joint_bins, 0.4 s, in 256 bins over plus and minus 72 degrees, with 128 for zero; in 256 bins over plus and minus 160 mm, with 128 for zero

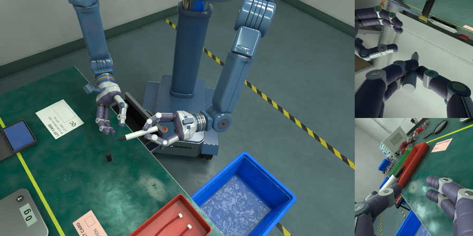R joints 103 17 101 141 -75 -46, 646 -225 855, 90 38 -22, 11 -69 -71, 36, tips 0 -27 146, 12 26 147, -12 26 147. L joints 83 -14 53 125 -75 133, 666 -121 871, 40 -91 7, 87 36 -34, 0, tips 0 11 144, 12 -1 144, -12 -10 147. Torso joints 730. Camera 1067 -61 1461, -62 3 -78, -7 99 9

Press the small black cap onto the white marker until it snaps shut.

110 133 103 116 128 74 73 128 128 128 128 128 128 128 128 128 128 128 128 128 128 128 0 128 128 128 128 127 129 128 129 128 128
